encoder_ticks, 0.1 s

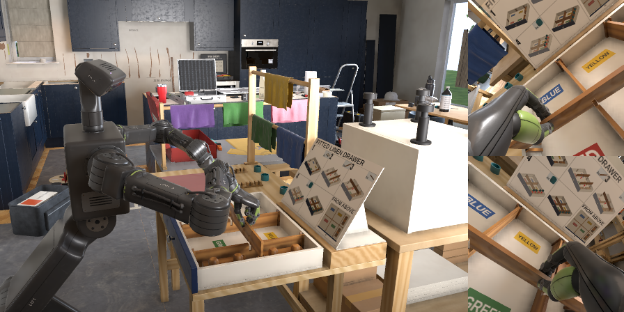R joints 74 51 -81 122 44 -83 76, 471 -177 114, 0 0 -100, 100 -7 0, 2, tips 14 36 124, 23 53 126, 8 54 125, -10 43 55, -22 42 50. L joints 83 33 -91 114 47 -80 80, 485 69 114, 0 0 -100, -100 7 0, 2, tips 13 -38 124, 19 -55 126, 7 -55 125, -10 -43 56, -22 -41 51. Torso joints 375. Base. Camera -45 -1328 717, 36 89 -28, 93 -38 0
2894,2629,1125,3441,2551,1108,2913,2,14,36,124,23,53,126,8,54,125,-10,43,55,-22,42,50,2993,2427,1016,3341,2578,1133,2957,2,13,-38,124,19,-55,126,7,-55,125,-10,-43,56,-22,-41,51,375,0,0,2048

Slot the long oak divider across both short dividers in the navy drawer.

2883,2627,1119,3437,2536,1116,2917,0,18,69,108,19,32,115,6,42,119,-10,43,55,-22,42,50,2989,2425,1004,3339,2568,1141,2965,0,19,-71,107,20,-36,117,5,-40,117,-10,-43,56,-21,-41,52,378,0,0,2048
